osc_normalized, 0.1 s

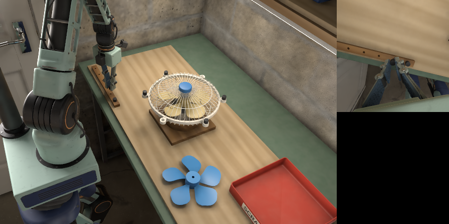R 294 360 76, 0 0 -100, 50 -86 0, 14. Base. Camera 7 -619 913, 36 61 -70, 88 -47 5

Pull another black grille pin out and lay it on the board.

[-0.004, -0.006, -0.007, 0.000, 0.000, 0.000, 0.99, 0.000, 0.000, 0.000]
